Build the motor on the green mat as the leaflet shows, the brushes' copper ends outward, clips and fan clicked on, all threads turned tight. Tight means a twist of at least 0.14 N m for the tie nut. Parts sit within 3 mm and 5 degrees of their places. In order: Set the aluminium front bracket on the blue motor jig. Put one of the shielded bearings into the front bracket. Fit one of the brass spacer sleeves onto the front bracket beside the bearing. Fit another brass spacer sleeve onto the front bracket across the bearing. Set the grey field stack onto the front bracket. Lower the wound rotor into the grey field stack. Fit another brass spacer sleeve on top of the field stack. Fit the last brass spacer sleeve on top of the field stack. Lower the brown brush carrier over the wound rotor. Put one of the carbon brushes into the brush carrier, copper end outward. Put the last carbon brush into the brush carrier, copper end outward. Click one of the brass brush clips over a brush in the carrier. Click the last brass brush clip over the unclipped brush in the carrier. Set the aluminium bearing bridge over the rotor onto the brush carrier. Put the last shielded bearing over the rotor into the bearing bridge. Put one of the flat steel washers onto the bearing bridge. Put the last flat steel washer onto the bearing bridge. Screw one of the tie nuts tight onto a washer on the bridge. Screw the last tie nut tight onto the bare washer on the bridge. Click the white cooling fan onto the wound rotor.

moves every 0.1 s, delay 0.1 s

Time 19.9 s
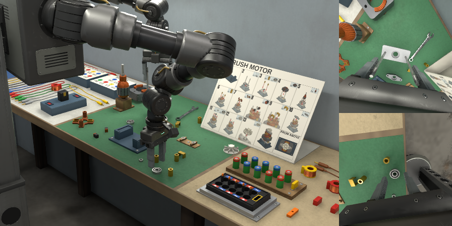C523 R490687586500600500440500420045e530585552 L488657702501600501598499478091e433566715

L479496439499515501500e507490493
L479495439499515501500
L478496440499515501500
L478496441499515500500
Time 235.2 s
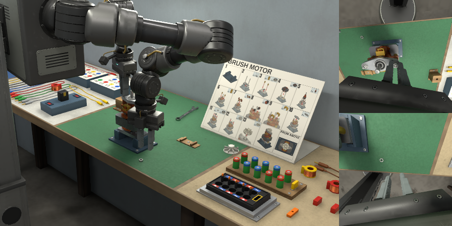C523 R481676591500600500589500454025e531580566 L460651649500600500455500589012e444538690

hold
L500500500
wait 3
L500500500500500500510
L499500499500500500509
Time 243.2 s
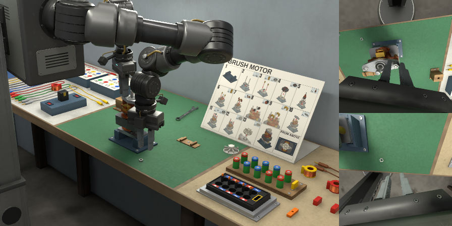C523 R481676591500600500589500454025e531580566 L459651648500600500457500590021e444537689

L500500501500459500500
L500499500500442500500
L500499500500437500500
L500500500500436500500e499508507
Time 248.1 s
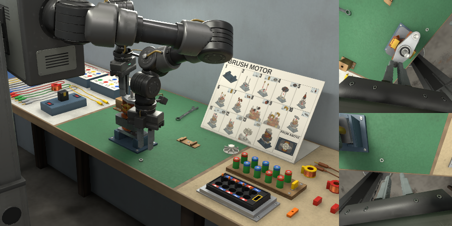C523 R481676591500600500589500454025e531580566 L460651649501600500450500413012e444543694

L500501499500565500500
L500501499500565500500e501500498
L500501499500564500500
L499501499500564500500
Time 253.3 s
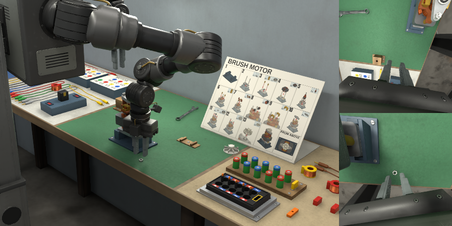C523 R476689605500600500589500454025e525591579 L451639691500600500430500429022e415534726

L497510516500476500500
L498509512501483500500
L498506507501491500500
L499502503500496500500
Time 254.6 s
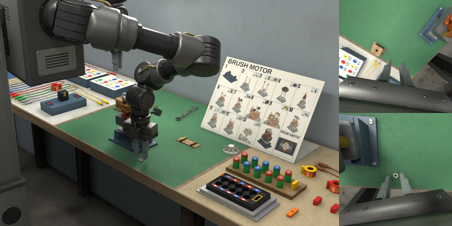C523 R476692606500600500588500453025e524594579 L449643699500600500461500408022e411538731

hold
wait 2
R499500500500500500485 L500500500
hold
hold
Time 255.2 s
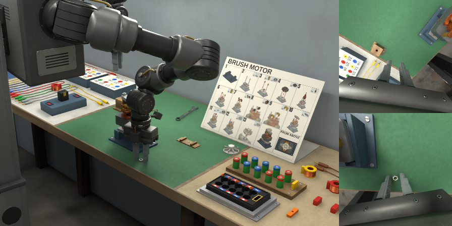C523 R476695606500600500588500453025e524596578 L449643699500600500461500408022e411538731

hold
R500500500500500500497
hold
R500500500500500500497
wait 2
R500496500
R500491500500499500500
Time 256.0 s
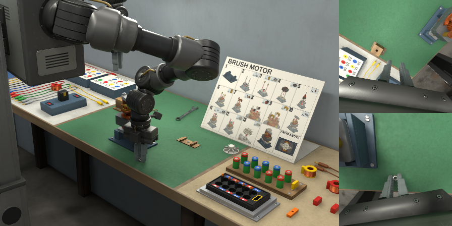C523 R476695606500600500588500453012e524596578 L449643699500600500461500408022e411538731

R500481502500497500500
R500472504500493500500e504476511
R500464508500486500500e504467517
R500460511500480500500
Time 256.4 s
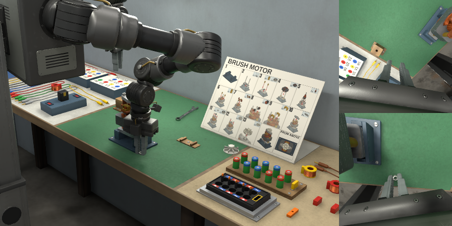C523 R476687607500600500591500459012e525591580 L449643699500600500461500408022e411538731

R500460515500473500500
R500460518500468500500
R500461519500465500500
R500462520499464500500
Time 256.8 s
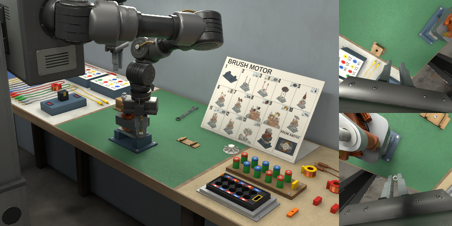C523 R476671613500600501600500496012e526577587 L449643699500600500461500408022e411538731

R501462520499463500500
R500462520500463500500
R500461520500463500500e495460510
R500462520500463500500
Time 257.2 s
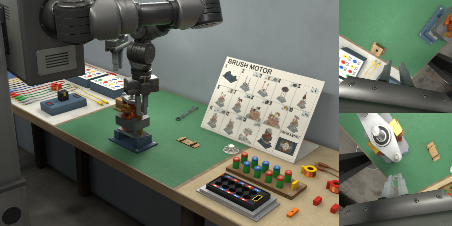C523 R477656621500600500589500545012e524563593 L449643699500600500461500408022e411538731

R500463520500463500500
R500467520500464500500
R501478519500465500500
R501491517500468500500
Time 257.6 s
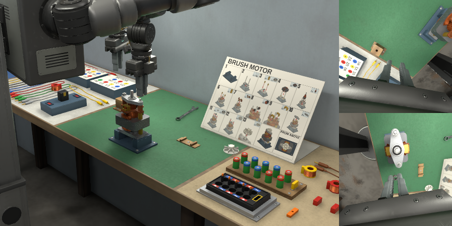C523 R477643628500600500562500579012e522549596 L449643699500600500461500408022e411538731

R500506514500474500500
R500514511500481500500
R500515506500488500500
R501510503500494500500
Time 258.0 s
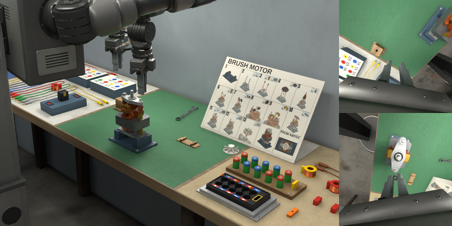C523 R477644634500600500527500596012e520549600 L449643699500600500461500408022e411538731

R500505501500498500500
hold
hold
hold
hold
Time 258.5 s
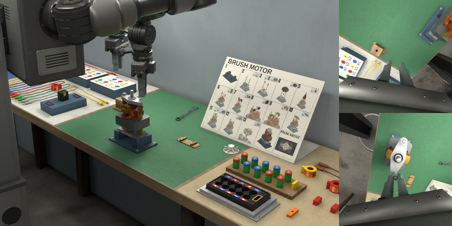C523 R477646634500600500524500597012e519551600 L449643699500600500461500408022e411538731

R499500499
R498501499
R497501499
R496502500
R496502500
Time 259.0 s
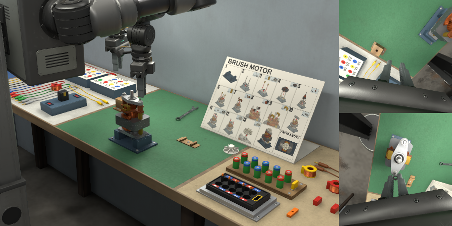C523 R476647634500600500524500597012e519552601 L449643699500600500461500408022e411538731

R496503500
R497504500
R498505500
R499505500
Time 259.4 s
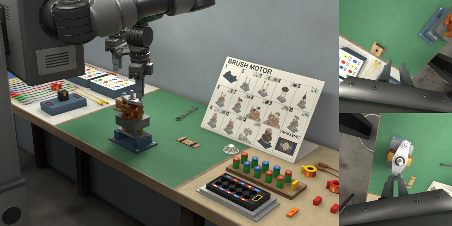C523 R475648634500600500524500597012e519553602 L449643699500600500461500408022e411538731

R500505499
R500505499
R500499500
hold
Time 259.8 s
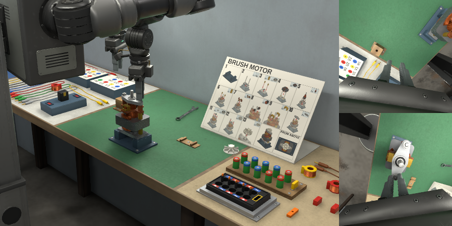C523 R475650634500600500524500597012e519554602 L449643699500600500461500408022e411538731

hold
hold
hold
hold
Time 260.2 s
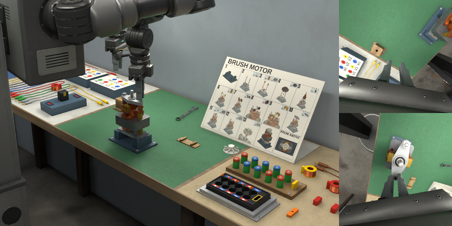C523 R475649634500600500524500597012e519554602 L449643699500600500461500408022e411538731

hold
R500499500
R500498500
R499497500
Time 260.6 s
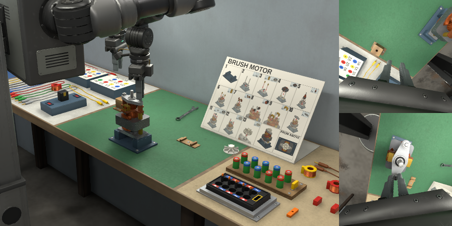C523 R475649634500600500524500597012e519554602 L449643699500600500461500408022e411538731

hold
R499500499
hold
R500502500
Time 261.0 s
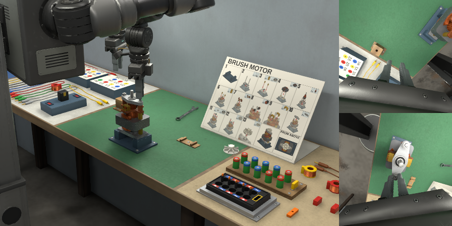C523 R474648634500600500524500597012e519553602 L449643699500600500461500408022e411538731

R500503500
R500504500
R500504500
R500504500
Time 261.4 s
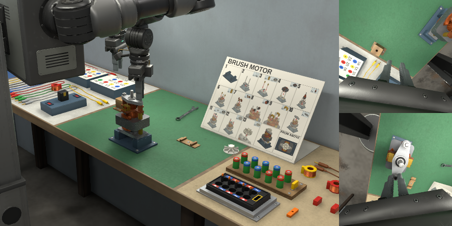C523 R475649634500600500524500597012e519554602 L449643699500600500461500408022e411538731

R500500500
hold
hold
hold
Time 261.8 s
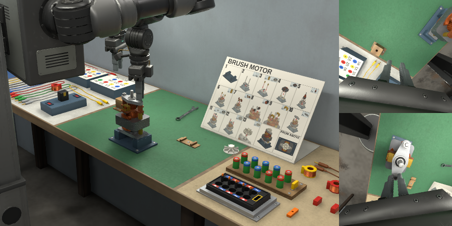C523 R475650634500600500524500597012e519554602 L449643699500600500461500408022e411538731

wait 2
R500500500500504500500
R500501500500522500500
R500501500500541500500
R500502500500553500500
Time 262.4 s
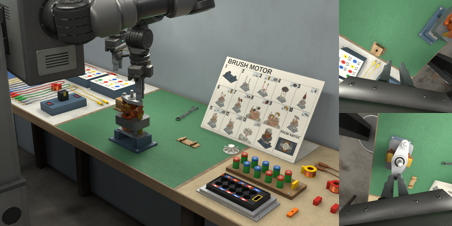C523 R475650634500600500528500596012e519555602 L449643699500600500461500408022e411538731

R500502500500556500500
R500502500500555500500
R500502500500555500500
R500502500500555499500
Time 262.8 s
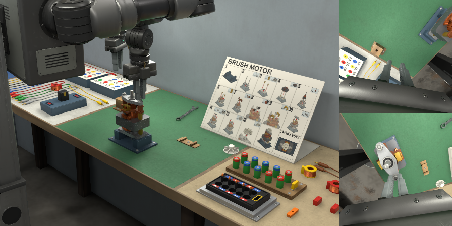C523 R475650634500600500588500548012e519557601 L449643699500600500461500408022e411538731

R500501500500555499500
R499502500500555500500
R499502500500555500500
R499501500500555500500
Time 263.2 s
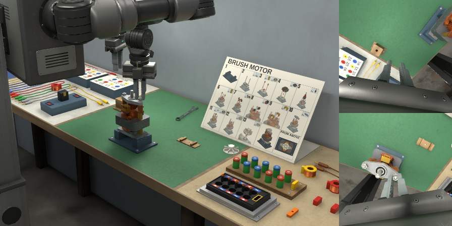C523 R475650634500600500597500476012e520559601 L449643699500600500461500408022e411538731

R499501500500554500500
R499502500500555500500
R499502500500555499500
R499501500500555499500
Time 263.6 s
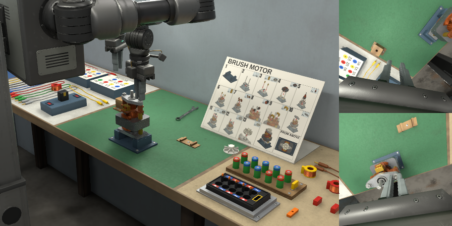C523 R475650634500600500555500416012e520561601 L449643699500600500461500408022e411538731

R499501500500555500500
R499502500500555500500
R499502500500555500500
R499502500500555500500
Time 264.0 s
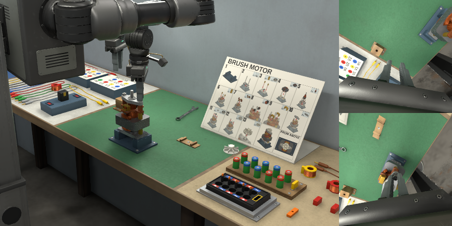C523 R475650634500600499493499400012e520563601 L449643699500600500461500408022e411538731

R499501500500555500500
R499501500500555500500
R499502500500555500500
R499502500500554500500
